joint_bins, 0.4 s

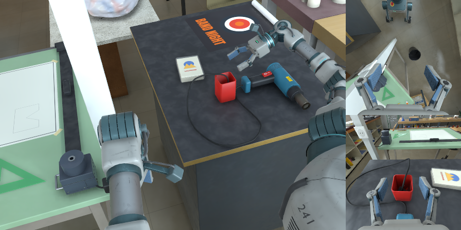R joints 144 115 -116 72 -51 84 -71, 346 -667 1081, 75 54 -38, 58 -81 0, 73. L joints 128 28 -98 93 -58 98 -115, 442 93 1224, 0 0 -100, 0 100 0, 96. Torso joints 373. Base. Camera 201 455 1868, 26 -68 -68, -96 -28 -9

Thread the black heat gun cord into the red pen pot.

124 124 160 110 120 157 134 255 128 128 128 128 128 128 128 255 129 128 128 128
